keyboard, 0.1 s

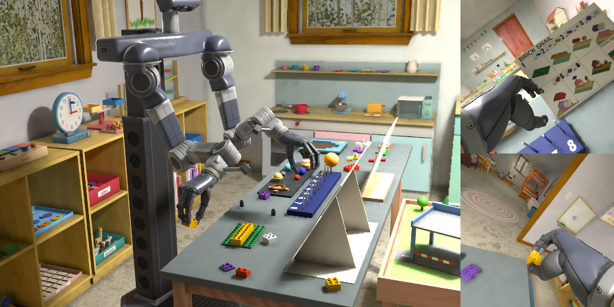R -123 577 1404, -22 91 -34, -59 -40 -70, 26, tips 15 27 124, 24 68 126, 6 68 125, -10 43 56, -22 42 51. L 237 536 1731, 26 91 -31, -77 39 50, 50, tips 15 -14 124, 24 -79 126, 6 -79 125, -10 -41 66, -21 -39 60. Base. Camera 1444, -1 27 96, 100 3 0

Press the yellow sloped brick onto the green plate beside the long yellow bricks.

R> x15 B 0 0 0.1
